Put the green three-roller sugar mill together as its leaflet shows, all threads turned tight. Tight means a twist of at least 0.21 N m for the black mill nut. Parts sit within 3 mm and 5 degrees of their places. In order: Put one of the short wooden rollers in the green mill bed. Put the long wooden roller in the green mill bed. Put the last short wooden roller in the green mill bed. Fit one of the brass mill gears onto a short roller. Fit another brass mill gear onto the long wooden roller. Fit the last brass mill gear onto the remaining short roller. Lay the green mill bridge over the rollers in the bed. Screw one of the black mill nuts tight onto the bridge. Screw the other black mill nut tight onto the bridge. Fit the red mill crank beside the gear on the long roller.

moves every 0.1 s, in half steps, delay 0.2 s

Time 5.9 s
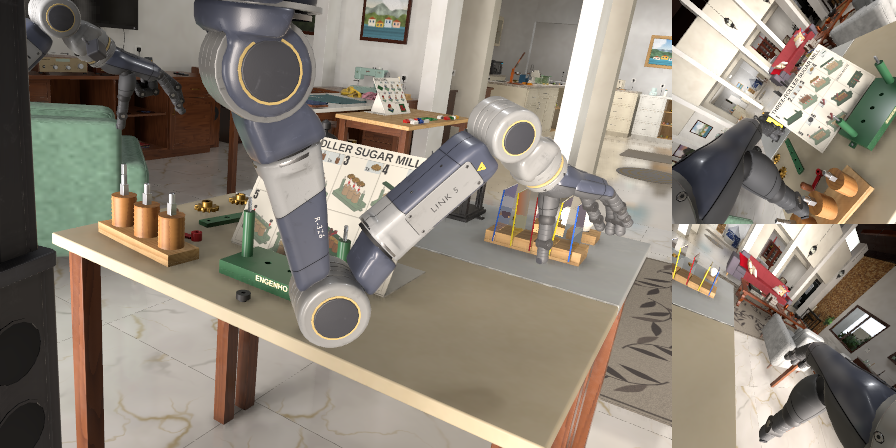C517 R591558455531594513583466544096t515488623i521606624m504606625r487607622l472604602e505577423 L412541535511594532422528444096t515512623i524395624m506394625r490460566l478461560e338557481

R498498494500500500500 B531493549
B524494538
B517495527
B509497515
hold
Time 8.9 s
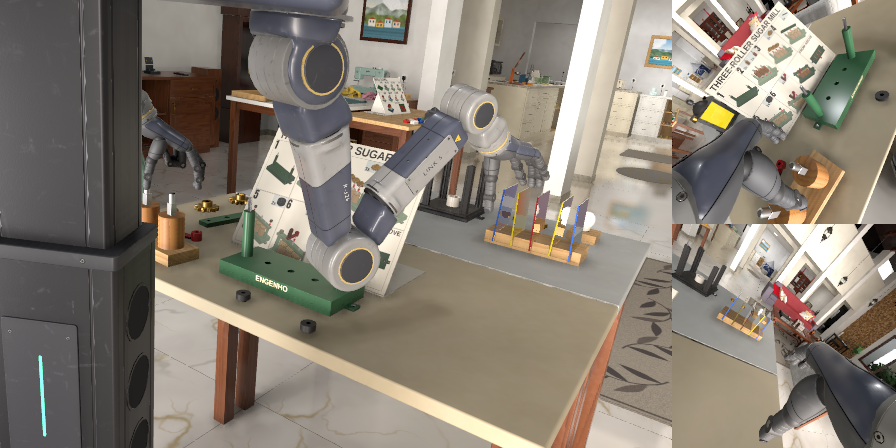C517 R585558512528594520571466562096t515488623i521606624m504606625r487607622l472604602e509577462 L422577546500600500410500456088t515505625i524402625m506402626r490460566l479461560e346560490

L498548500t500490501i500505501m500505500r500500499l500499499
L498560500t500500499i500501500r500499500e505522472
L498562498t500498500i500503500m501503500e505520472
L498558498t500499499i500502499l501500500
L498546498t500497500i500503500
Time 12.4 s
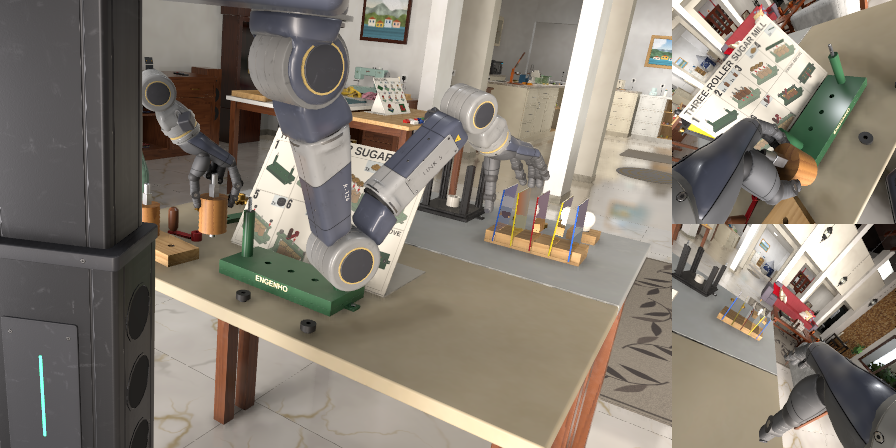C517 R585558512528594520571466562096t515488623i521606624m504606625r487607622l472604602e509577462 L449579527500600500415500448048t515486625i524423625m506423625r490458556l478458551e360564495

L599508471500482498500e589484530
L601512475500484498500e591482522
L601516479500484498500e593480514
L597520482502484498500e592480506
L589522486502488498500e582480500
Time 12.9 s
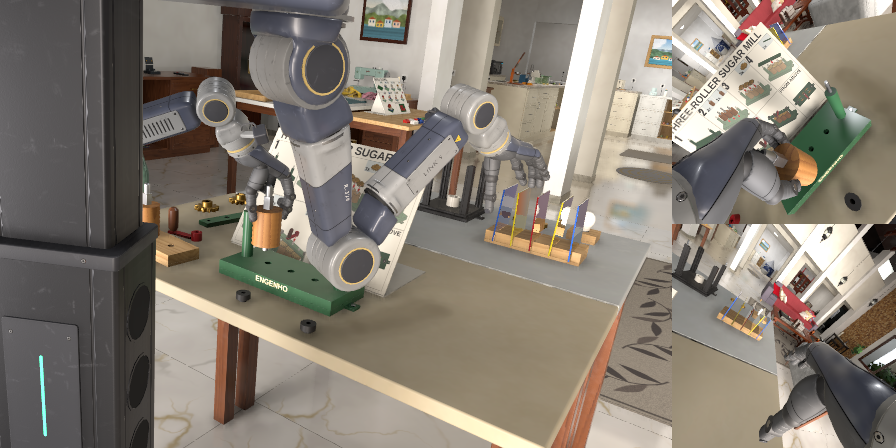C517 R585558512528594520571466562096t515488623i521606624m504606625r487607622l472604602e509577462 L477581518499600500424499435048t515486625i524423625m506423625r490458556l478458551e385560505

L575520487500492498500e566482495
L544524492e538492494
L516526497
L500516500
hold
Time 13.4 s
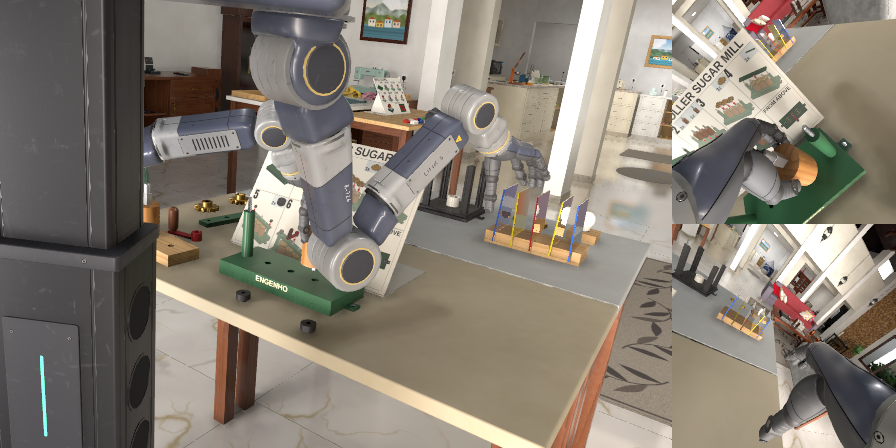C517 R585558512528594520571466562096t515488623i521606624m504606625r487607622l472604602e509577462 L500587515500600500431500428048t515486625i525423625m506423625r490458556l478458551e405555505

hold
L498498498
hold
L498502500500498500500
L496504502
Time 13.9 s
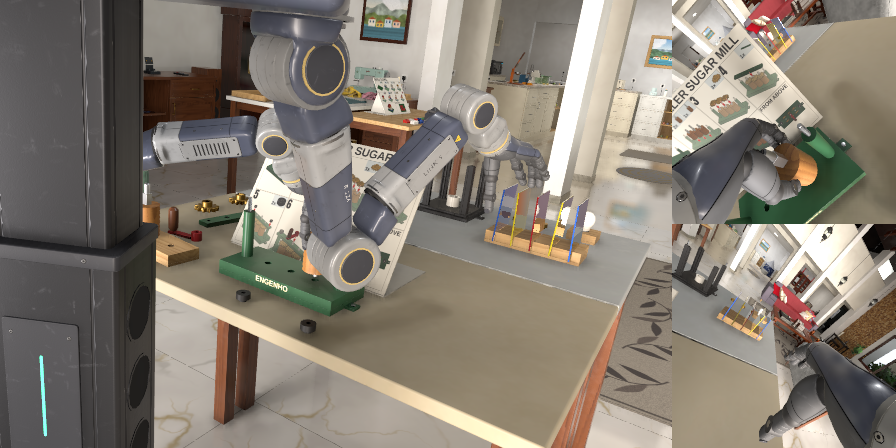C517 R585558512528594520571466562096t515488623i521606624m504606625r487607622l472604602e509577462 L500590515500600500431500428048t515486625i525423625m506423625r490458556l478458551e405556504

L496506500
L498508500
L498508498
L498508498
L498508498
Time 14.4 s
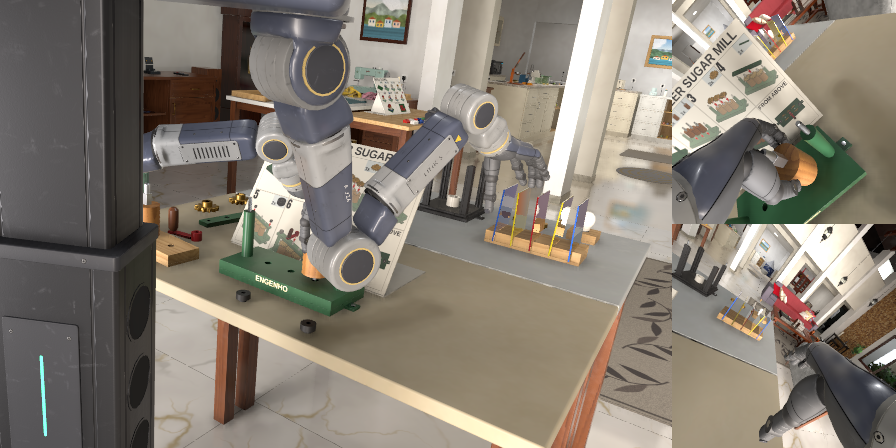C517 R585558512528594520571466562096t515488623i521606624m504606625r487607622l472604602e509577462 L500592515500600500432500427048t515486625i525423625m506423625r490458556l478458551e404557503

L498508498
L498508498
L498508498
L498504498
hold
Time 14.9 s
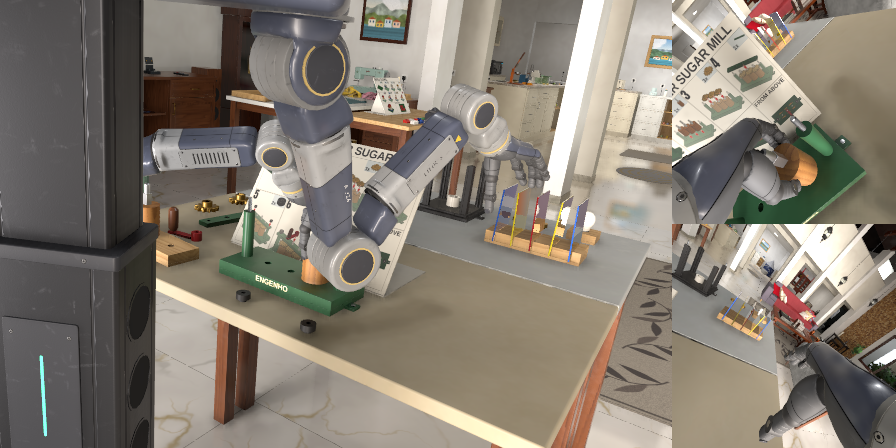C517 R585558512528594520571466562096t515488623i521606624m504606625r487607622l472604602e509577462 L500595515500600500432500427048t515486625i525423625m506423625r490458556l478458551e404558503

hold
L498498498t503463489i497519496m500518495r500499500
hold
hold
hold
L498496498
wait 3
L498498498t502467491i498517496m500517495
L498500498t501484498i499508499m500508498
L496502500t500501500i500499500m500499500
Lt500502500i500498500m500498500
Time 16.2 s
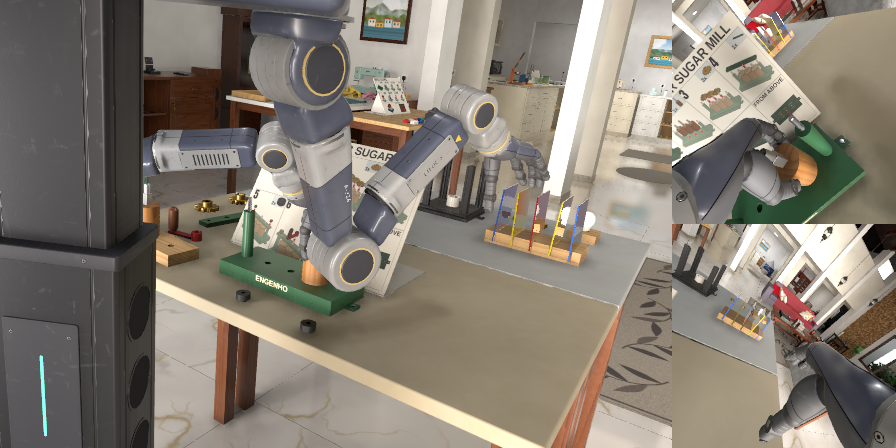C517 R585558512528594520571466562096t515488623i521606624m504606625r487607622l472604602e509577462 L500596515500600500432500427048t515486624i524423625m507422625r490457556l478458551e404558502

Lt500502500i500497500m500497500
Lt500503500i500497500m500496500
L498500498t500509500i500491500m500491500r500502502l500501501
Lt500510500i500490500m500490500r500501504l501502505
Lt500507500i500493500m500493500l500502504
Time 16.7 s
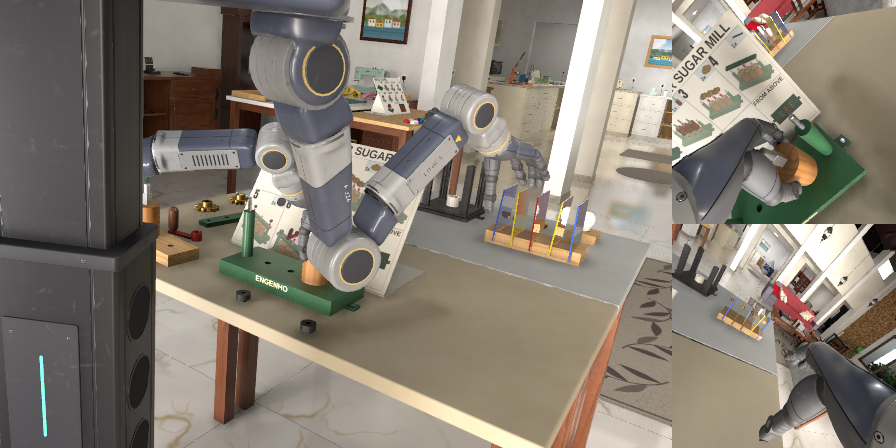C517 R585558512528594520571466562096t515488623i521606624m504606625r487607622l472604602e509577462 L500596515500600500432500427055t515489625i524419625m507419625r490457556l478458551e404558502

Lt500502500r500501507l501502504
Lr500501505l501501504
Lr500501505l501501504
L498496498t500499500l500500503
hold
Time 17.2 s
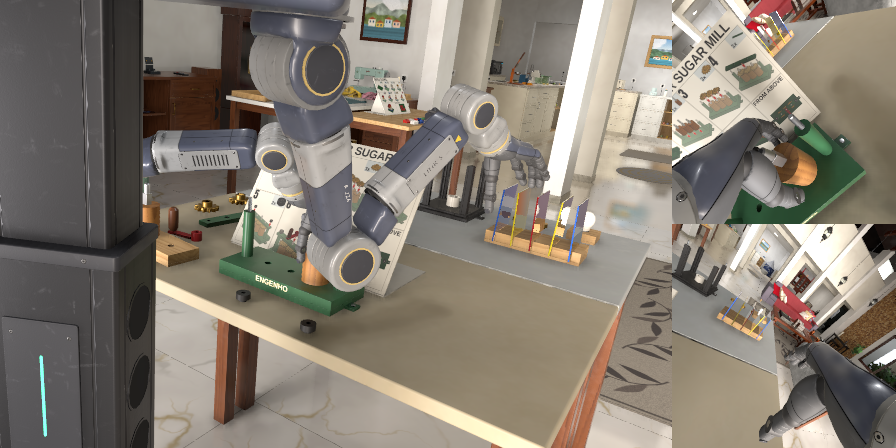C517 R585558512528594520571466562096t515488623i521606624m504606625r487607622l472604602e509577462 L500596515500600500432500427073t515497625i524410625m507410625r490460564l479461557e404558502

hold
hold
L498496498
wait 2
L498474500t500502500i500498500m500498500
L496450500t500508500i500492500m500492500
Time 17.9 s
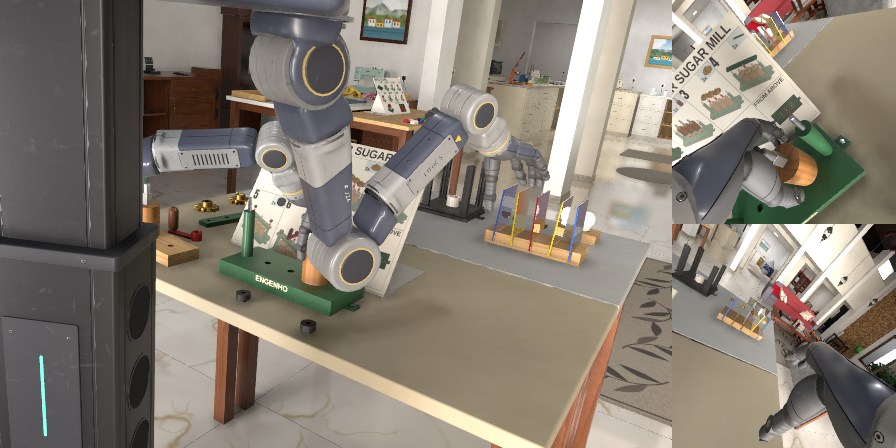C517 R585558512528594520571466562096t515488623i521606624m504606625r487607622l472604602e509577462 L500595515500600500432500427072t515497625i524410625m507410625r490460566l478461559e404558502

L484450505
L465460514500500498500
L441462527504500492500
L420460538511500486500e416520502
L408466544515502483500e398528489
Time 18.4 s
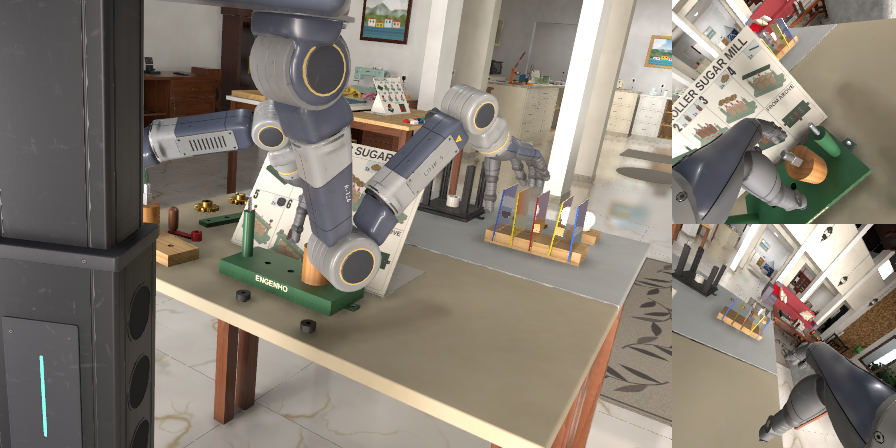C517 R585558512528594520571466562096t515488623i521606624m504606625r487607622l472604602e509577462 L497586517501600500432501427087t515505625i524402626m507402626r490460566l478461559e402556505

L404476546517502483500e393538467
L404482544519500483500e396540447
L404486544521498485500e403538433
L404488546521498489500e415528432
L404488546518498495500e427516441
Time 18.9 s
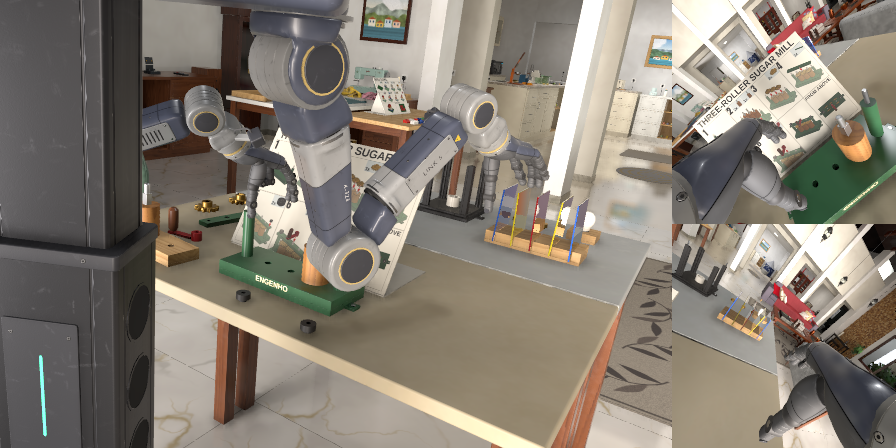C517 R585558512528594520571466562096t515488623i521606624m504606625r487607622l472604602e509577462 L473578530517598514433522429088t515505625i524402625m507402625r490460566l478461559e374566498

L404490548512498503500
L406492550506498506500
L406490550504498508500
L406490548504498510500e440472493
L406490548502500510500
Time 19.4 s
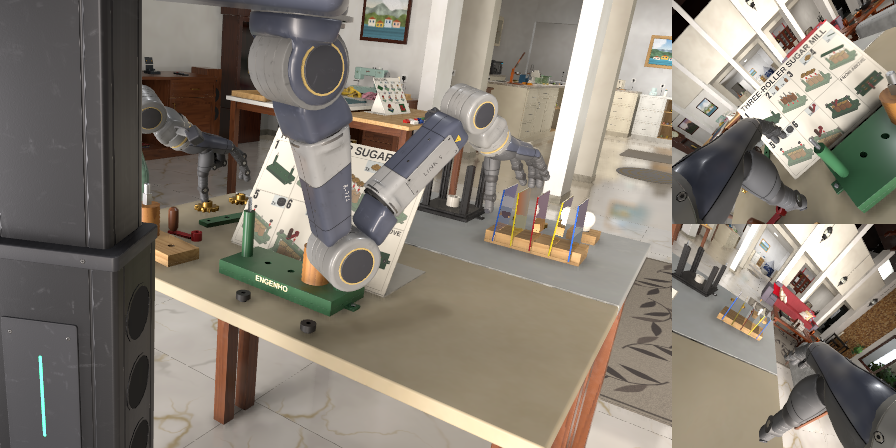C517 R585558512528594520571466562096t515488623i521606624m504606625r487607622l472604602e509577462 L449575542520594528435534432088t515505625i524402625m507402625r490460566l478461559e354569483

L406492550495500512500
L406492550487498513500
L408492550479498515500
L408492552477498513500
L410492552476500509500e470440533
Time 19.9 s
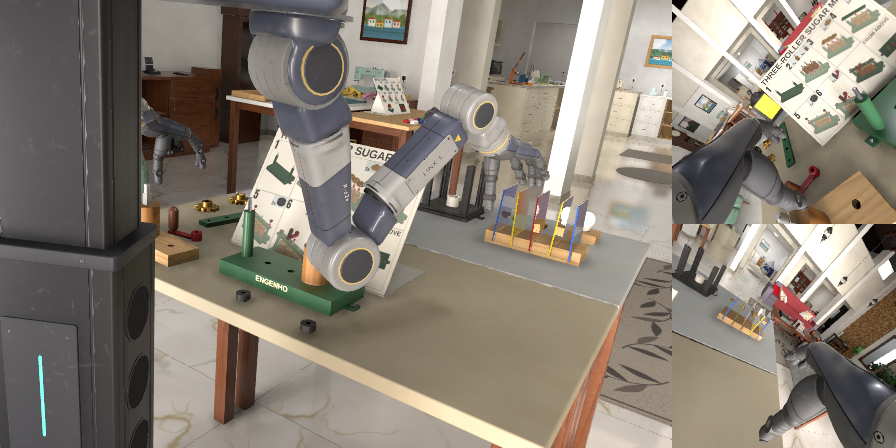C517 R585558512528594520571466562096t515488623i521606624m504606625r487607622l472604602e509577462 L420572558509596526432525431088t515505625i524402625m507402625r490460566l478461559e339559484

L408494550476500507500e477444531
L410494548478500505500e485456525
L426498537486500501500e491470518
L447498526494500502500
L469500513
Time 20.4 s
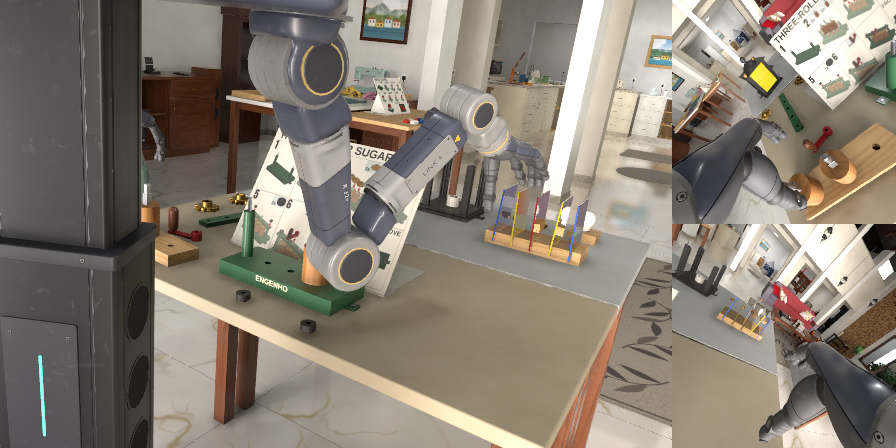C517 R585558512528594520571466562096t515488623i521606624m504606625r487607622l472604602e509577462 L394571571501600503431502428088t515505625i524402625m507402625r490460566l478461559e332544492

hold
hold
hold
hold
L500522498t500496500i500504500m500504500
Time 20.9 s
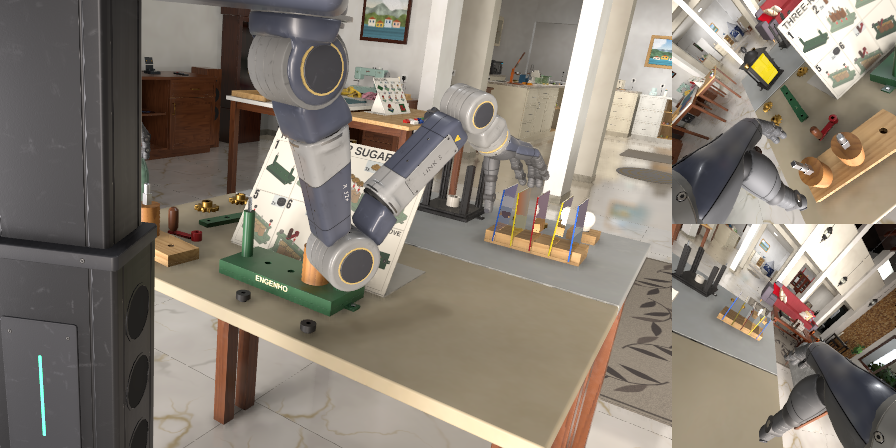C517 R585558512528594520571466562096t515488623i521606624m504606625r487607622l472604602e509577462 L386571575500600500431500428088t515505625i524402625m507402625r490460566l478461559e331542493

L500544498t500490500i500505500m500510500
L500556498m500505500
L500560498t500496500i500504500m500505500
L500560498t500498500i500505500m500503500
L500556498t500497500i500502500m500503500
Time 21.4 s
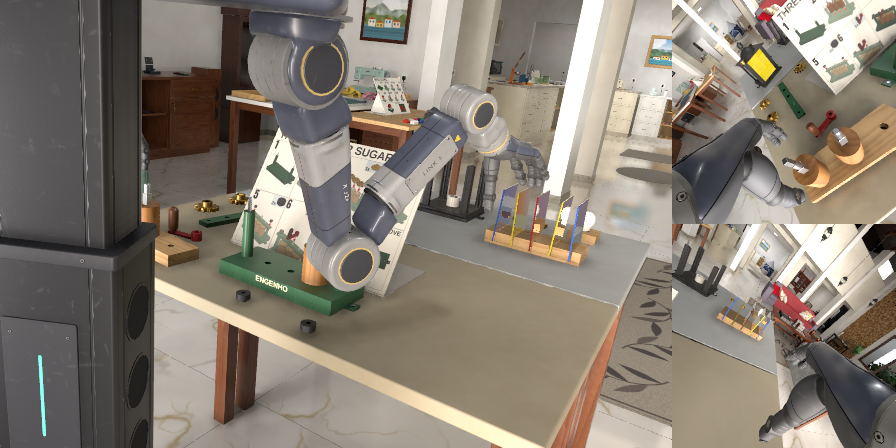C517 R585558512528594520571466562096t515488623i521606624m504606625r487607622l472604602e509577462 L386578575500600500431500428076t515498625i524406626m507408626r490460566l478461559e332546491

L500550496t500484499i499506500m500507499r500500498l501500498e508516490
L500542496t500496500i500503500m500503500r500500499l501500500e506510494
L500524498t500503500i500501500m500499500r500500501
Lt500509500i500498500r500500501
Lt500506500r500500501l500500501
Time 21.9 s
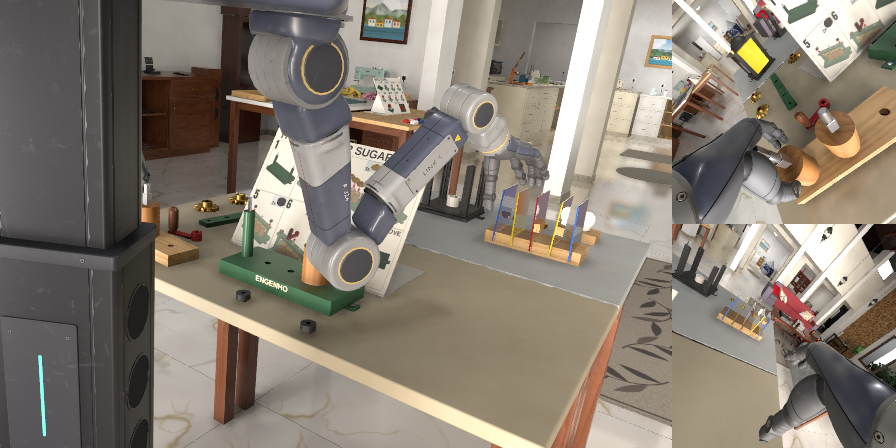C517 R585558512528594520571466562096t515488623i521606624m504606625r487607622l472604602e509576462 L387594575500600500431500428057t515487624i523414626m507415625r490460565l479461558e335552488

Lt500502500
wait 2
Lt500492500i500508500m500508500
Lt500489500i500511500m500512500
Lt500489500i500511500m500512500
Lt500490500i500512500m500512500
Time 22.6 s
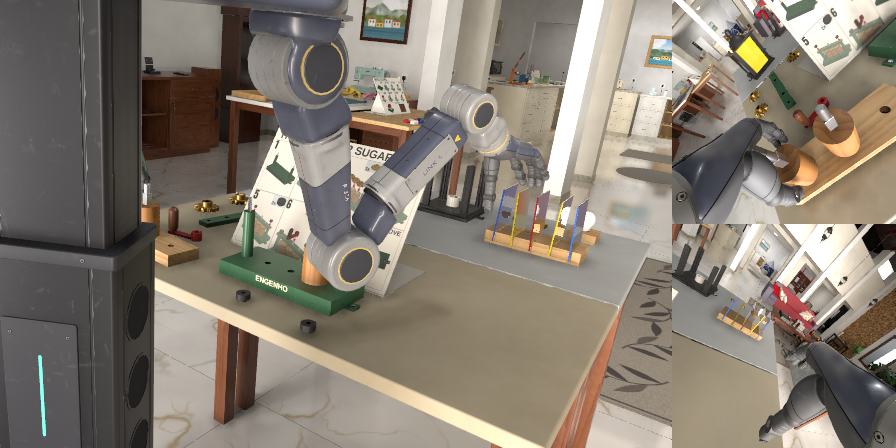C517 R585558512528594520571466562096t515488623i521606624m504606625r487607622l472604602e509577462 L387595575500600500431500428065t515494625i524413626m507413625r490460566l479461560e335552488

Lt500495499i500502499m500503499
Lt501480497i499507499m499508497r500500497l500500498
Lt502466492i498513497m499513495l501500497
Lt503464491i498516497m499516495r500500497
Lt503463489i498519496m500519494r500500497l501499497
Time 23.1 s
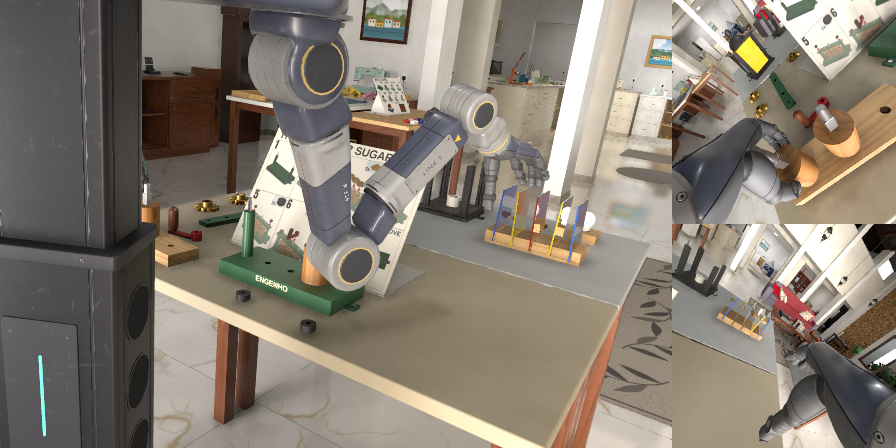C517 R585558512528594520571466562096t515488623i521606624m504606625r487607622l472604602e509577462 L387595575500600500431500428051t515488625i524422626m507422626r490460566l479461560e335552488

Lt503464490r500500497
Lr500500497l500500498
L500498498t502464490r500500497l500500498
hold
L498486496r500499497l500499498
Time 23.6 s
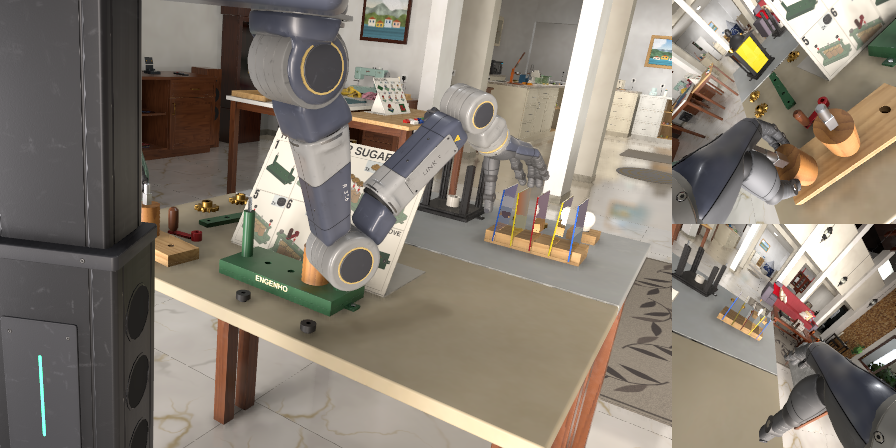C517 R585558512528594520571466562096t515488623i521606624m504606625r487607622l472604602e509577462 L387595575500600500431500428048t516485624i524422625m506422625r490460561l479460555e335552488

L498466496
L497442486
L493424468r500499499l500499499
L496420448500498500500e471482481
L503424430e469486473
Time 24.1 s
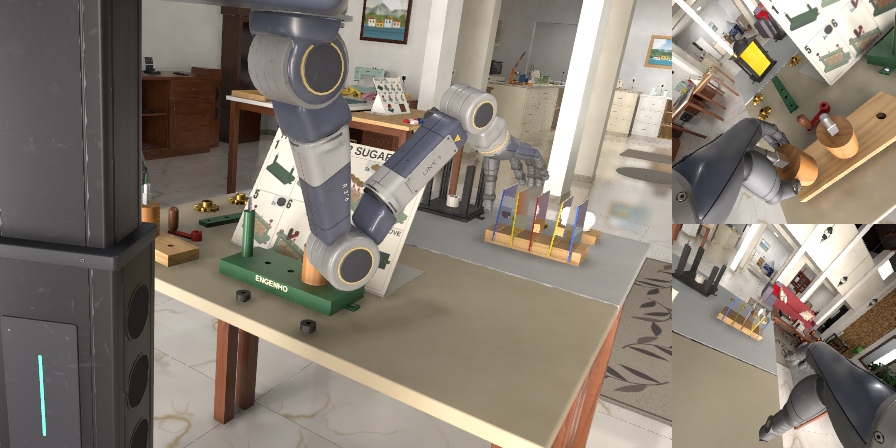C517 R585558512528594520571466562096t515488623i521606624m504606625r487607622l472604602e509577462 L386587573500600500431500428048t515485624i524422625m506422625r490459557l479460552e334550488

L518436419500498500500r499499499l500499499e477494471
L536448416500496500500e487500475
L554462416e497504486
L568476421498498500500e504506500
L577486429498496498500e513508515
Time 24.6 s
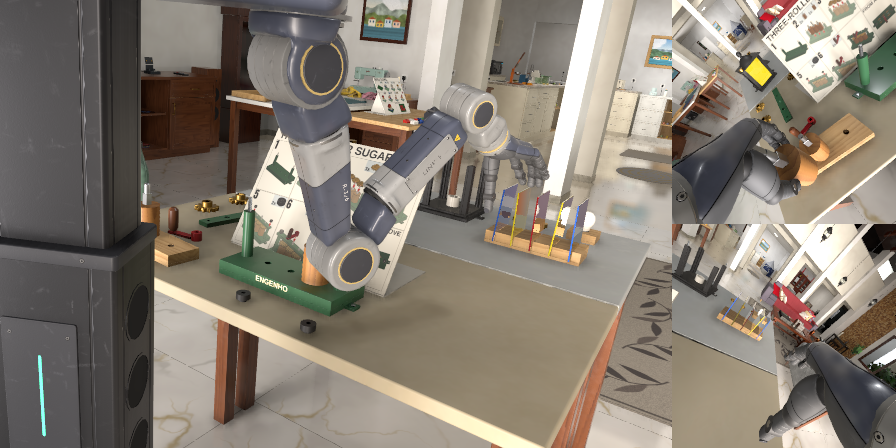C517 R585558512528594520571466562096t515488623i521606624m504606625r487607622l472604602e509577462 L391569553500600501433501426048t515485624i524422625m506422625r490458556l478458551e327548480

L585492438e523508529
L589498444500498500500e532508544
L592504448500498500500e542506554
L596506456500498500500
L598508462500498500500
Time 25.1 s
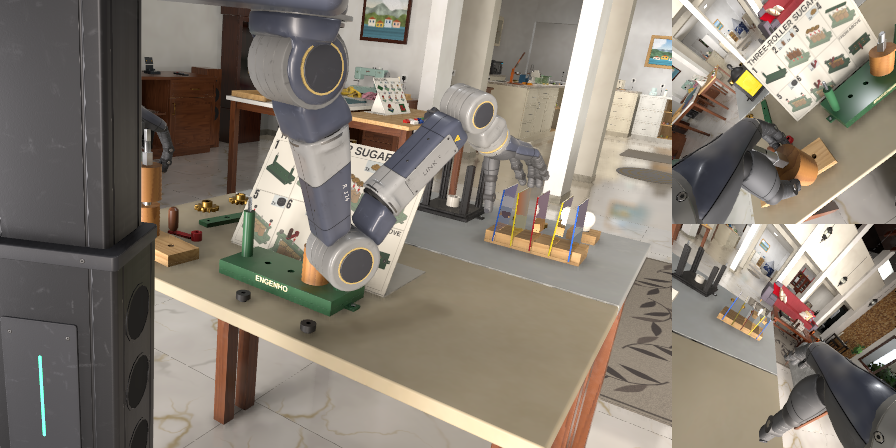C517 R585558512528594520571466562096t515488623i521606624m504606625r487607622l472604602e509577462 L412567536500600501435500424048t515485624i524422625m506422625r490458556l478458551e332551485

L598514466500496500500
L599516471500496498500
L599518475500498498500e586500552
L599520479500498500500e588496546
L599522485502496498500e592496536
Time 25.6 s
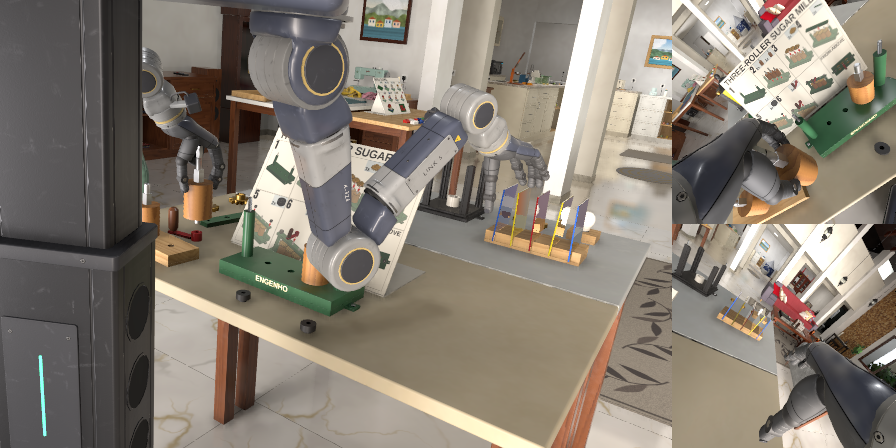C517 R585558512528594520571466562096t515488623i521606624m504606625r487607622l472604602e509577462 L439571527500600500437500422048t515485624i524422625m506422625r490458556l478458551e351553502

L599524487e591498526
L598526493500498498500e591494520
L598528497e589492514
L592528502e582492508
L580526506e570490503
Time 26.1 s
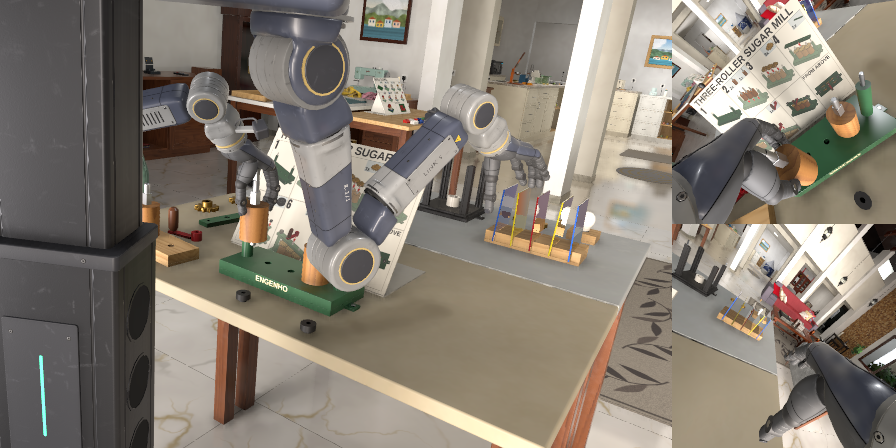C517 R585558512528594520571466562096t515488623i521606624m504606625r487607622l472604602e509577462 L470579523500600500439500421048t515485624i524422625m506422625r490458556l478458551e377552511

L556526505
L530528501
L510522498
L500508498
hold
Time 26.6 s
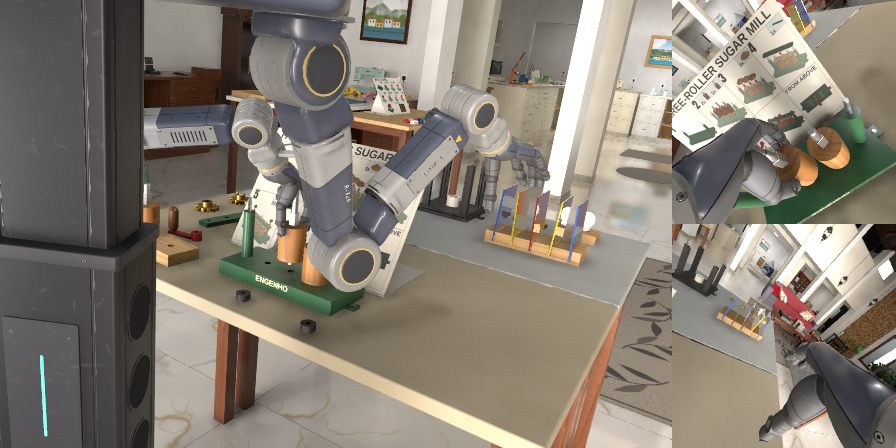C517 R585558512528594520571466562096t515488623i521606624m504606625r487607622l472604602e509577462 L487588524500600500439500421048t515485624i524422625m506422625r490458556l478458551e393550512

hold
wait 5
L498498498
L498500498
L500504498
L498508498
